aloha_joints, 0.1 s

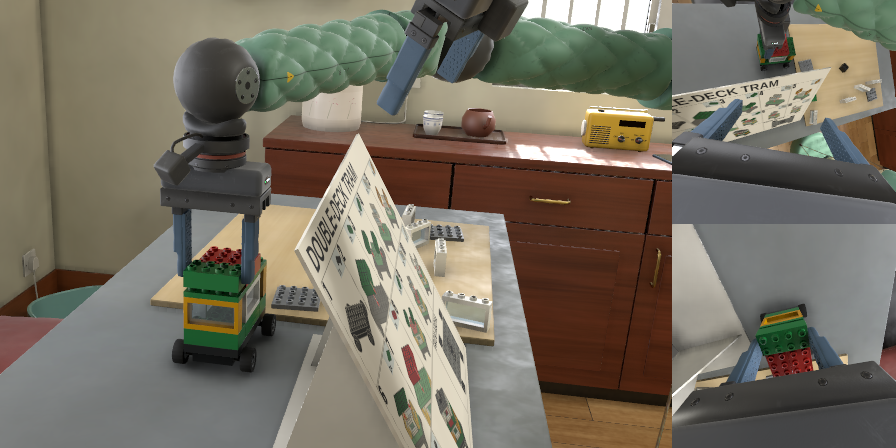R joints 97 -5 -101 43 -77 87 -23, 979 193 121, 0 0 -100, 94 -33 0, 62. L joints 96 60 -72 103 105 -83 6, 789 306 349, 26 -43 -87, -67 -73 16, 110. Torso joints 602. Base. Camera 997 1032 440, -17 -94 -30, -99 16 5
[1.678, 1.039, -1.253, 1.795, 1.830, -1.445, 0.107, 1.00, 1.688, -0.093, -1.760, 0.753, -1.350, 1.513, -0.408, 0.57, 0.602, 0.000, 0.000, 0.000]

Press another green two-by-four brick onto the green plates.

[1.678, 1.039, -1.253, 1.795, 1.830, -1.445, 0.106, 1.00, 1.685, -0.094, -1.761, 0.750, -1.351, 1.511, -0.410, 0.46, 0.602, 0.000, 0.000, 0.000]
